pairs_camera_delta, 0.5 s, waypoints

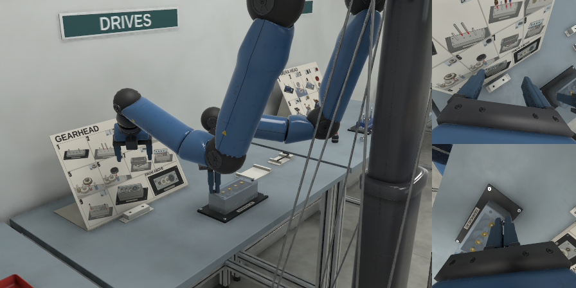R -5 138 1403, 1 94 33, -99 4 -10, 9. L -247 34 1364, -6 65 76, 99 -5 12, 80. Base. Camera 677, -1 -94 -33

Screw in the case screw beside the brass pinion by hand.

R: position x=+0 y=+0 z=+1 rotation rx=+0.5 ry=+58.0 rz=+20.5 grip=+15 | L: position x=+0 y=+0 z=+1 | base forward=+0 left=+0 turn_left=+0.0
